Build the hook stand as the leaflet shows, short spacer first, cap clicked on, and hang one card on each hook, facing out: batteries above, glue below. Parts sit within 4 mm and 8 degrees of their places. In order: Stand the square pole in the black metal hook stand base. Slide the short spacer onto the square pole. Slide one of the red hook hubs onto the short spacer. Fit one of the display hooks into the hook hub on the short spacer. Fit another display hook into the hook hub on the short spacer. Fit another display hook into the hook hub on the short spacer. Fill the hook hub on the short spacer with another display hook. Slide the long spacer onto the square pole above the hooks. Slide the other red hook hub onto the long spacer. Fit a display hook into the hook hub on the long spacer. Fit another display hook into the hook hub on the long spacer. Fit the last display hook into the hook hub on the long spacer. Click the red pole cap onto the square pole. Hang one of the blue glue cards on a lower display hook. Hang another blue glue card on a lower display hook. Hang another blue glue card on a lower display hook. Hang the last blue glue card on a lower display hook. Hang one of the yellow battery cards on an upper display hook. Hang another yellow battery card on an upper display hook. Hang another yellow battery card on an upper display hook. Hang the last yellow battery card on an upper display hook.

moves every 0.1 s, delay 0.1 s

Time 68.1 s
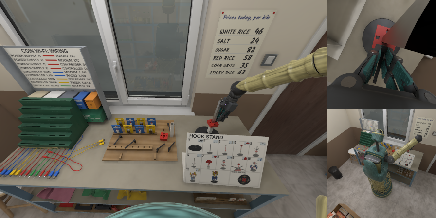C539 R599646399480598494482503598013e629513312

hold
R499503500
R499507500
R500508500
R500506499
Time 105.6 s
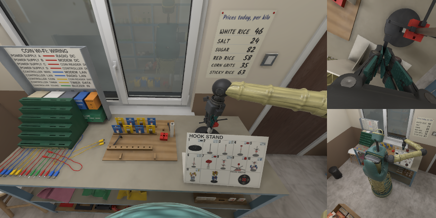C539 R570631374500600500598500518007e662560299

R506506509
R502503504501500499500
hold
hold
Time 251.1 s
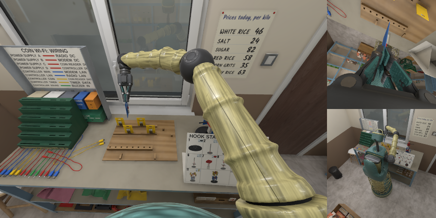C539 R449605398510579440598503522001e529538351

R548500495500466499500e516485498
R548500495500466499500e516475493
R547500495500467499500e512465487
R547499495501468499500e511459483
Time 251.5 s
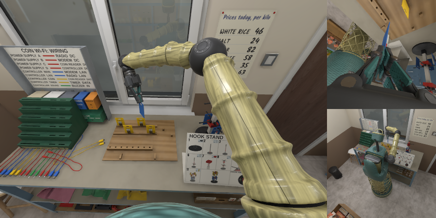C539 R467605396535579450579503561001e534532349

R547500495501467500500e516459482
R547500495501467500500e516458479
R548500496500467500500e522462480
R547499495500467499500e532469483
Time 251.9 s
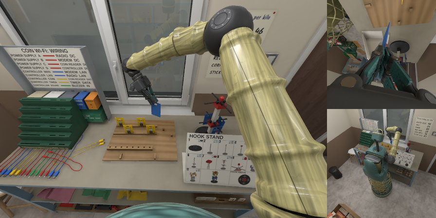C539 R490605394556579476536503593001e544510340

R547499496501468500500e540473484
R547500496501468500500e545476483
R546499495500468500500e548479482
R545499495500468500500e552481479
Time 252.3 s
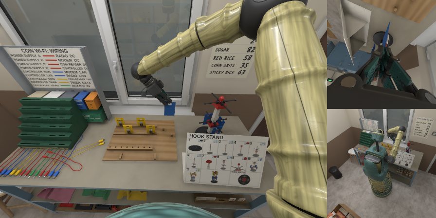C539 R508605392562579502494502600001e558502334

R545499496501468500500e555484478
R544502496501468500500e559488477
R540504496500469501500e559494476
R535510496500469500500e559500477
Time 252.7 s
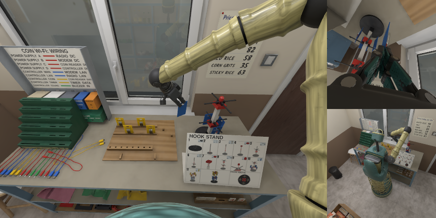C539 R527606390553579531448501585001e582495325

R530515496500468500500e557507480
R525522498500468500500e554513484
R520528498500469501500e552519487
R514535498500469501500e547525491
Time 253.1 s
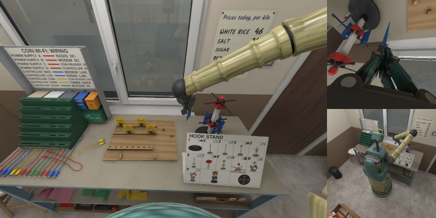C539 R540614389533579552414502551001e606497316

R509539499501469501500e543530495
R506540500501470501500e539532497
R504538499500473501500e534531497
R504533499500477501500e528527497
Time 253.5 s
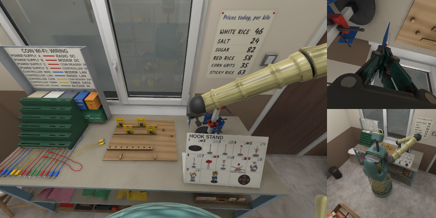C539 R544631388506579561400502507001e625509313

R505527499500482501500e523523497
R510518497500488500500e527523491
R517512496500493500500e528520486
R523510497e525514484
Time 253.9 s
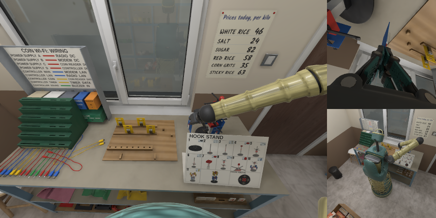C539 R548641387491579560401501483001e637520311

R525511499
R519511501500500500500
R511508501
R505505500
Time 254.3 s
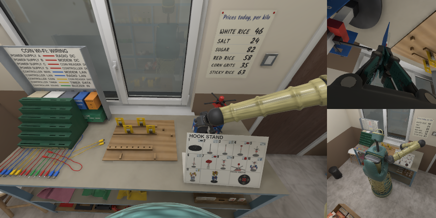C539 R557646387489579560402500481001e646526305

hold
hold
hold
R504501503
R509502505501500501500
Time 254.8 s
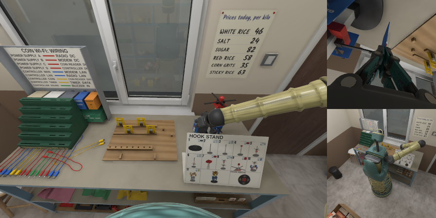C539 R558646387489579560402501481001e646526305

R513501504
R517500503500500501500
R518499504
R517498504
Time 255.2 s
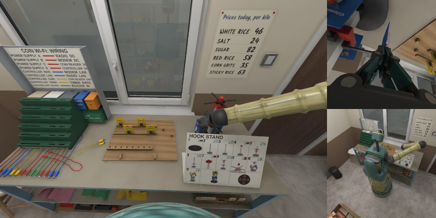C539 R563647388488579561402499481001e649528301

R516500503e509502489
R515501503e509503491
R512502502
R507502501
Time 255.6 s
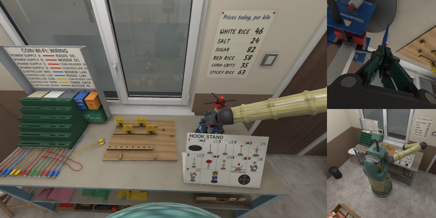C539 R571647390488579560402499481001e653528297

R502502501
hold
hold
hold
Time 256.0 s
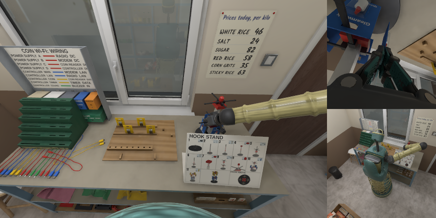C539 R573648390488579560402499481001e653529296

R499499499500500500510
R499499499500500500507
hold
R500500500
hold
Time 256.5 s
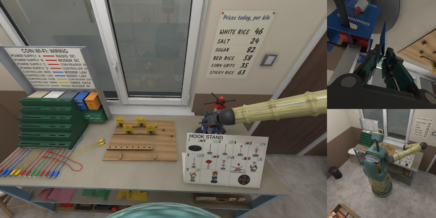C539 R573648390488579560402499481013e653529296

hold
hold
hold
hold
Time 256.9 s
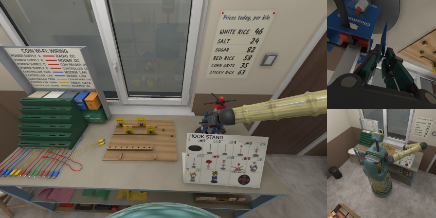C539 R573648390488579560402499481013e653529296

hold
hold
R500493495
R499485488
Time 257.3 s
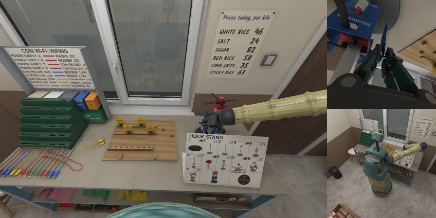C539 R573648390488579560402499481013e653529296

R494479482
R488476479500500500505
R480478480498503499500
R475483484496506499500e480477509
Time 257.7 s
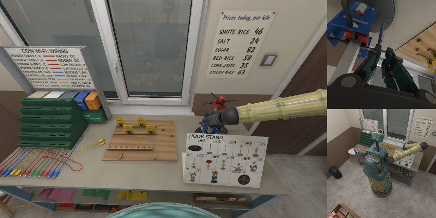C539 R570640383488579561402499481014e654523290

R471492495492511499500e464475527
R469501505488517499500e449473542
R464507510485521500500e439476549
R460508511483524502500e438483548
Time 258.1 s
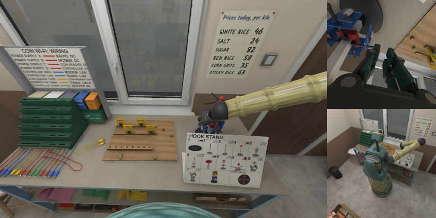C539 R557636381500586550400499503018e633510306

R458507511483525504500e445493543
R458506511484526506500e454503538
R458507511484526507500e464512534
R458507512484526508500e471518532
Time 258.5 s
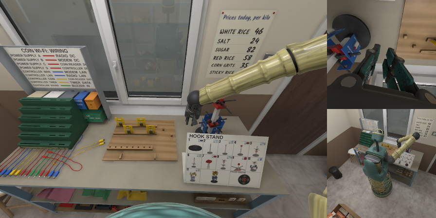C539 R541639386509595529407498536018e616509320

R457507512485526510500e478522528
R457506512487526512500e484525525
R457506512488526514500e490527521
R457506512489526515500e493527519
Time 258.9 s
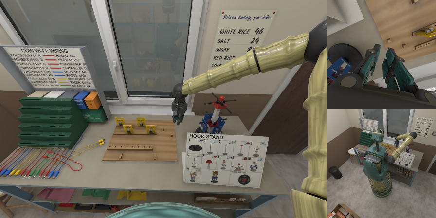C539 R522642391501600505429498570018e605518332

R457507513491526516500e495526516
R458506514493526516500e497525514
R459506513494526516500
R460506512496525517500
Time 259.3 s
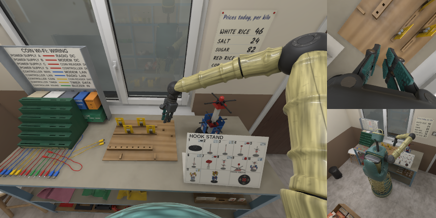C539 R503645396478597494462497593018e601529340

R464508511498522516500
R469512510500518513500
R478518507501512509500
R486522503501507505500
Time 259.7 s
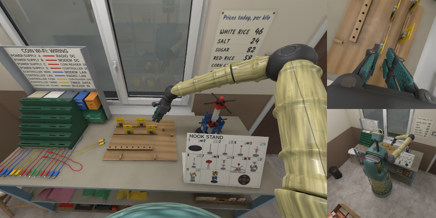C539 R486649401457590501495497600018e598535345

R493519501
R498513501e499510504
R500506500e501507502
hold
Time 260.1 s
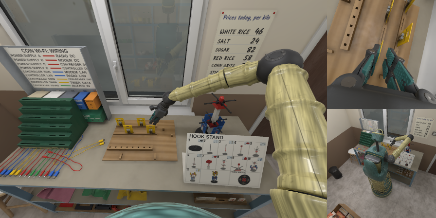C539 R482657403453588504502496600018e595540347

hold
hold
R499507499500500499500
R499513498499500498500
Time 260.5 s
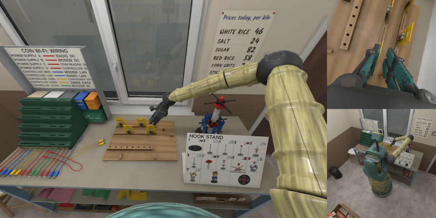C539 R482657403453588504502496600018e595540347

R497517499
R496516500
R497513500
R498508500
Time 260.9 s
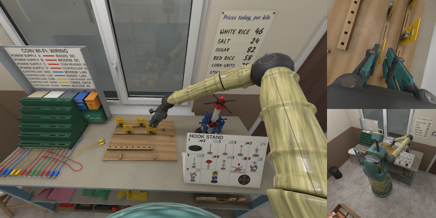C539 R481664402455589503501497600018e591543349

R498504499
hold
hold
R500500500500500500482
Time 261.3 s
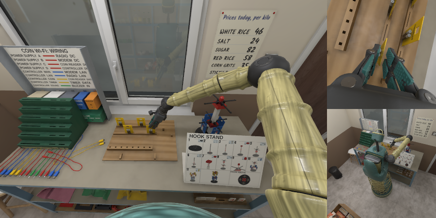C539 R480666402455589503502497600018e590544350

R500500500
hold
hold
hold
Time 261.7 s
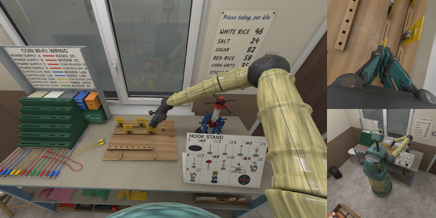C539 R480666402455589503501497600001e590544350

hold
R500491499500500500500
R499481499
R500472499
R503468498
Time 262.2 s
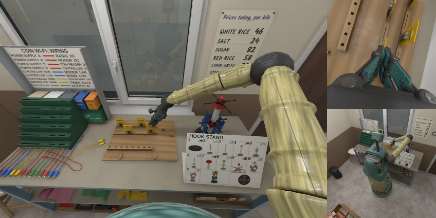C539 R480661402455589504501497600001e591542349

R512459497500499500500e521479485
R522452493499498500500e532480480
R530445491499497500500e539479475
R533443490499496500500e541480472
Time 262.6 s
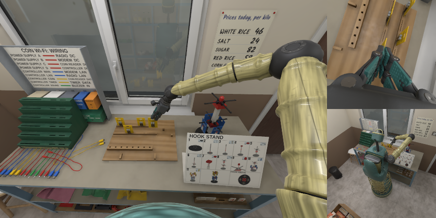C539 R487642400455589503500497600001e599532343

R538448488499497500500e543483470
R544454486499497500500e547488467
R553463485499496500500e550495464
R559473483e551501462
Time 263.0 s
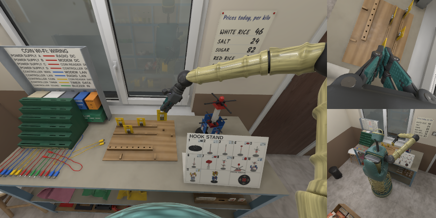C539 R505620394454589501495497600001e618524329

R562482482499497500500
R563488481499497500500
R564491481498497500500
R564491481498497499500e544516457
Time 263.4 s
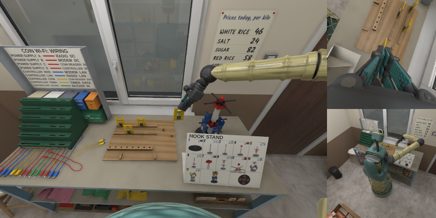C539 R532612386454589498492498600001e640526311

R564491481499497499500e542518455
R564491480499497499500e539519454
R563491480499497499500e535521455
R564490481499497499500
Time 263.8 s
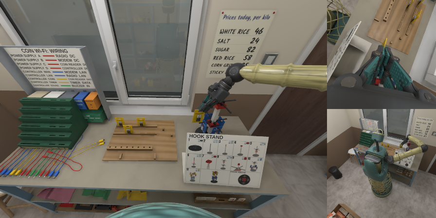C539 R559608377454589495488499599001e659533291

R561487482499497499500
R557483483499497500500
R549482485498497499500
R540485489498497499500
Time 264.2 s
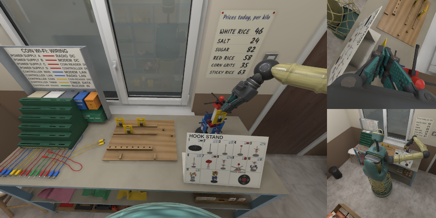C539 R588600368453588493483499599001e673545268

R529498496
R519511500
R510514502
R503511503e501506502
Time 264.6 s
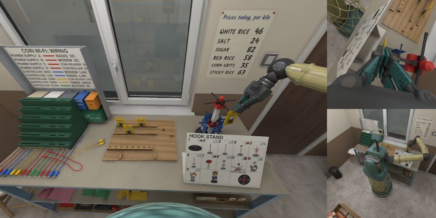C539 R597602367454588491482501598001e675548264

R499506502
hold
hold
hold
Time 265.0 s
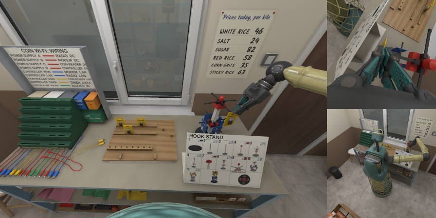C539 R597604368454588491482501598001e675549265

R497503505501500499500
R495505511
R494504516501500499500
R494501520
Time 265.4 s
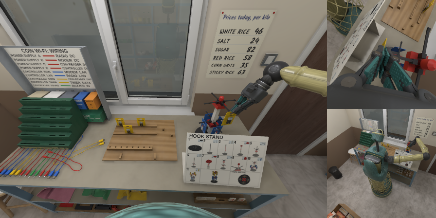C539 R596606372455589492481500598001e674547268

R495500521
R495500520
R497502516
R498503510
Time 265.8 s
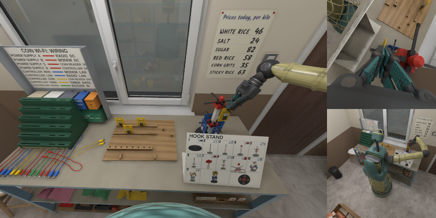C539 R594606380455589492481500598001e670543275

hold
R499500500
hold
hold
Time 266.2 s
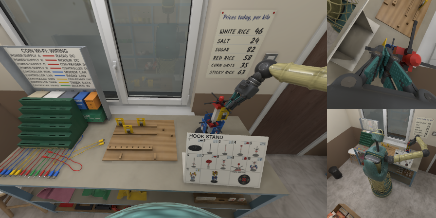C539 R594607382455589492482499598001e669543277

R499500500500500500510
R499500500500500500507
hold
hold
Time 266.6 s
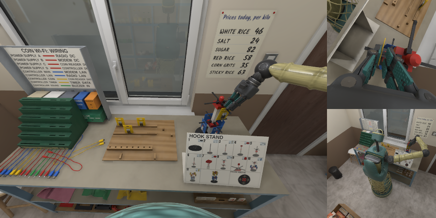C539 R594607382455589492482499598013e669543277

hold
hold
R504491500
R508482501
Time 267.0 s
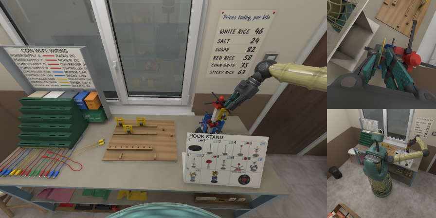C539 R595606382455589492482499598013e669542277

R512474502
R512471501
R505473497e501497495
R494479492
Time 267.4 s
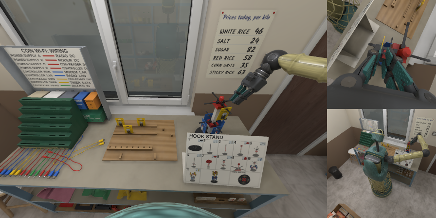C539 R599595382455589492482499598013e669541275

R478489485
R463497480500500499505
R449505481500501500500
R439511488e490489516
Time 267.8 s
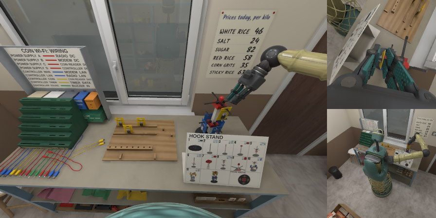C539 R588592376456589493482499598018e669539273

R436518499500502501500e482486529
R436523509500502501500e476484537
R437525512500502501500e472485542
R437524513500503501500e469487544
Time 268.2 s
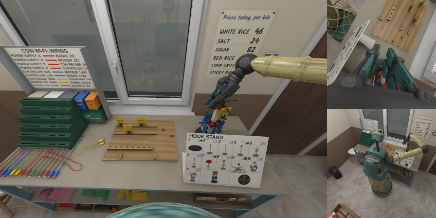C539 R560600376456589494484499599018e662532284

R436524513501503501500e466489544
R436525513501503501500
R436525514501503501500
R437525514501503501500
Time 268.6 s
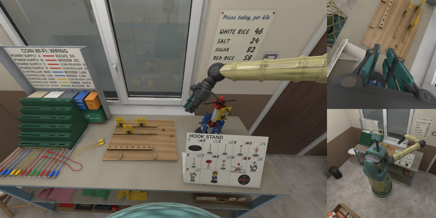C539 R533611382455589495488499599018e646526304

R437525513501503501500e455498542
R437524513501503502500
R437525514
R437525514501503501500
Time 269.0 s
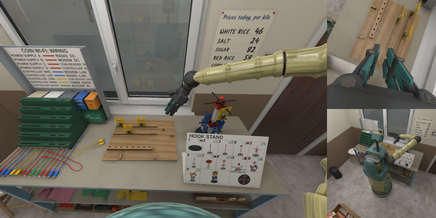C539 R503623389454589498492499600018e620524328

R436525513501503501500
R437524513502503501500e443507532
R437525514501503501500
R437525514501503501500
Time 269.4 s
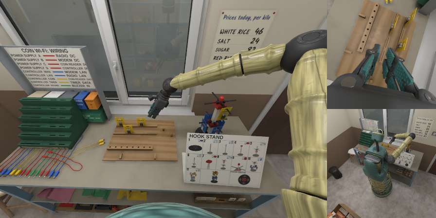C539 R479633394454589500495498600018e601526339

R437525514501503501500
R439525513501503501500e441516520
R446525512502503501500e447518516
R454526510
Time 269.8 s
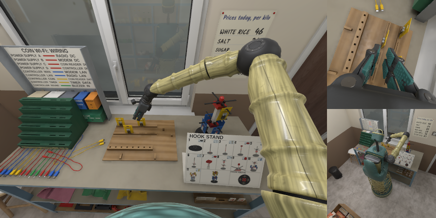C539 R450645401454589502499497600018e569534351

R467527507
R479525504501501501500
R489520502
R495513501
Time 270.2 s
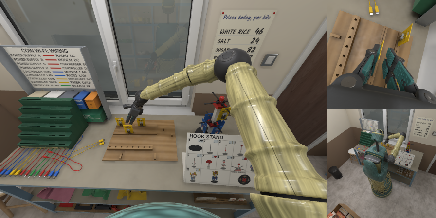C539 R440655403453588503500497600018e559540354

R499507501
hold
R500500500
hold
hold
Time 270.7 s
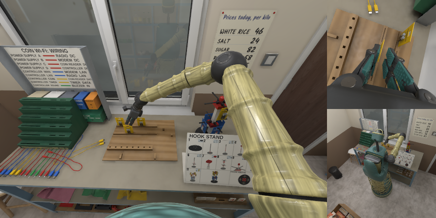C539 R439657403453588504501496600018e557542355

Re508510503
Re515520505
Re518526506
Re519527505
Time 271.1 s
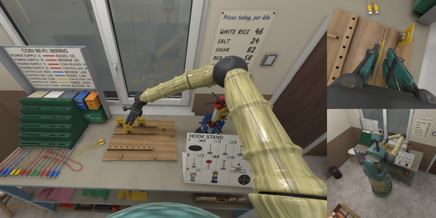C539 R439658403453588504501496600018e560546356

R500499500e518530505
Re518531504
Re515533504
Re515536503
